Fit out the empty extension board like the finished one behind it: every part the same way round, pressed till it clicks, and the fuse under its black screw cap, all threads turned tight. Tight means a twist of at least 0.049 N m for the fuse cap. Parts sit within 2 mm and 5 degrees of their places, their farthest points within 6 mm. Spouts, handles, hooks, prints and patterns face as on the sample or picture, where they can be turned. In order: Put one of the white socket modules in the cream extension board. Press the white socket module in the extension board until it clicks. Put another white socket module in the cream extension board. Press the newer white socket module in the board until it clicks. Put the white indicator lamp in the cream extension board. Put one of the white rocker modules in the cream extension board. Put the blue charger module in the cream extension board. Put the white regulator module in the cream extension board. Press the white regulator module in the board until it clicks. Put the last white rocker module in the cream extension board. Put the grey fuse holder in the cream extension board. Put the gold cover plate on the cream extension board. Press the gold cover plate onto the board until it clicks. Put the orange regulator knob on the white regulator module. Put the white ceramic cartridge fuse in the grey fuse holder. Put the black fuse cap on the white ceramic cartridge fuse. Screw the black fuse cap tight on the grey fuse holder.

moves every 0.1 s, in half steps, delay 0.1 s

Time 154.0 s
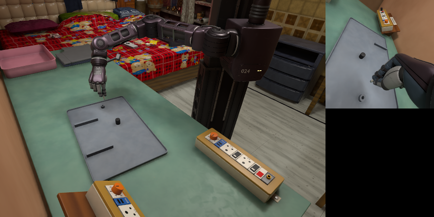C535 R441619438500600499505499400000t512534604i520540605m505545605r492534553l482533548e491560496

R575492369498486502500
R578498372498486502500
R583498377496486499500
R587498380496486499500
R587500389498486502500
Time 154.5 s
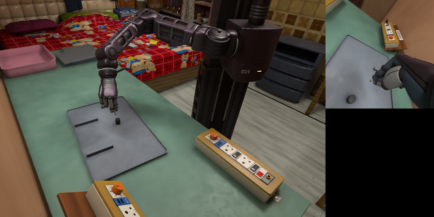C535 R461615403500600499518499402000t512534604i520540605m505545605r492534553l482533548e485554482

R592500394498486502500
R596498401498486502500
R601498406498486502500
R608500414498486500500
R612500421496486499500
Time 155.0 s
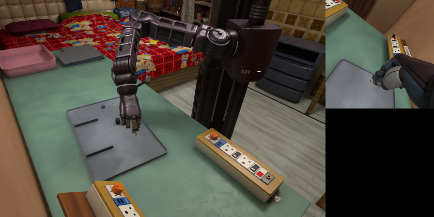C535 R484615377499600497530498405000t512534604i520540605m505545605r492534553l482533548e480553463

R614498430496486499500
R622498433498486500500
R626498441498486500500
R631500448498486502500
R635500455498486502500
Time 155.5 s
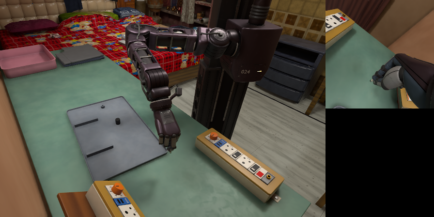C535 R514615359500600496542496409000t512534604i520540605m505545605r492534553l482533548e479561443

R638498462498486500500
R641498466496486499500
R644498469496486499500e549546400
R647500474498486500500
R650500479498486502500
